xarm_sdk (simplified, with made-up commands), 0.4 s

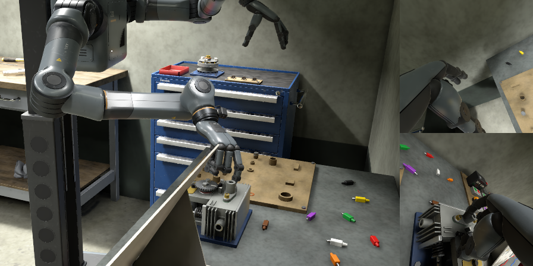R 503 -468 94, -6 -25 -97, 67 -73 15, 19, tips 17 28 108, 27 84 123, 6 44 75, -13 41 66. L 607 -11 362, 0 0 -100, -100 0 0, 96, tips 17 13 122, 29 -106 123, 6 -107 125, -18 -107 121. Base. Camera 522 -1418 522, -7 95 -32, 99 9 4
right.set_servo_cartesian([502.7, -468.2, 94.2, 171.0, 12.2, 40.7])
right.set_gripper_position(170)
right.move_thumb(17.2, 28.0, 107.7)
right.move_index(27.0, 83.8, 122.5)
right.move_middle(5.6, 43.7, 74.8)
right.move_ring(-13.1, 40.6, 66.4)
left.set_servo_cartesian([606.6, -11.3, 362.1, 179.9, -0.1, -90.0])
left.set_gripper_position(850)
left.move_thumb(16.9, 12.6, 122.0)
left.move_index(29.1, -106.0, 123.5)
left.move_middle(5.6, -106.9, 124.6)
left.move_ring(-18.0, -107.0, 121.0)
base.move(0.0, 0.0, 0.0)

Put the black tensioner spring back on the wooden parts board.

right.set_servo_cartesian([501.0, -472.4, 92.0, 171.1, 12.5, 40.0])
right.set_gripper_position(100)
right.move_thumb(17.4, 29.7, 105.3)
right.move_index(25.8, 72.2, 119.9)
right.move_middle(5.6, 43.7, 70.0)
right.move_ring(-13.2, 40.6, 61.7)
left.set_servo_cartesian([606.1, -12.0, 363.0, 180.0, 0.0, -90.0])
base.move(0.0, 0.0, -0.1)
